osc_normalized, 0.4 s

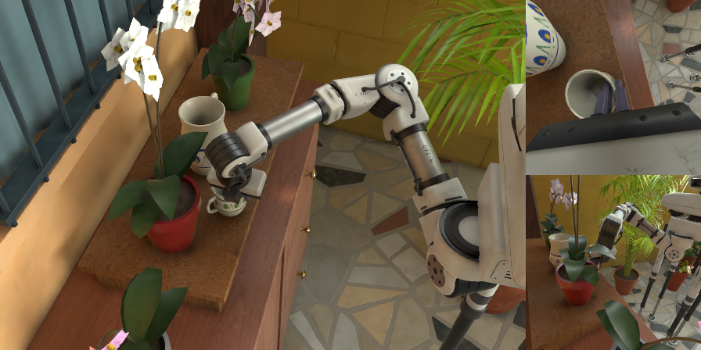R 691 -108 1074, -1 -40 -92, -100 8 -3, 8. Camera 463 645 1972, 16 -66 -73, -97 -24 0

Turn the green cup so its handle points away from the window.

[0.000, 0.000, 0.085, 0.000, 0.000, 0.000, 0.99]
